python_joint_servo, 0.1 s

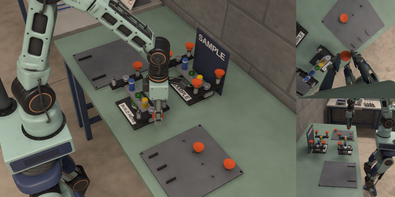R joints -11 15 -35 120 12 48 -6, 401 -132 1040, 0 0 -100, -41 -91 0, 39. Torso joints 416. Base. Camera 32 -833 1935, 30 63 -72, 90 -43 0
arm.servo_j([-0.200, 0.267, -0.607, 2.096, 0.203, 0.829, -0.106])
arm.gripper.move(0.039)
torso.move(0.416)
base.move(0.000, 0.000, 0.000)

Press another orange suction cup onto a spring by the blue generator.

arm.servo_j([-0.342, 0.178, -0.582, 2.161, 0.129, 0.839, 0.094])
